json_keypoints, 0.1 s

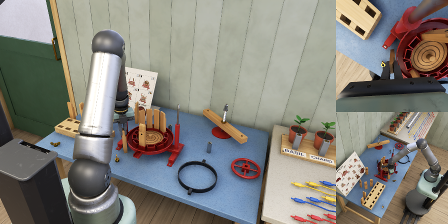R 482 186 123, 0 0 -100, 69 -72 0, 9. Base. Camera -349 -397 832, 79 33 -51, 40 -92 2
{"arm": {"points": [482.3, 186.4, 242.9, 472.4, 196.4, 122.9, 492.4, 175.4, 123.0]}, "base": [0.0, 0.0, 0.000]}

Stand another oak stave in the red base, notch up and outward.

{"arm": {"points": [482.3, 186.2, 244.9, 475.5, 193.1, 124.9, 489.3, 178.6, 124.9]}, "base": [0.0, 0.1, 0.000]}
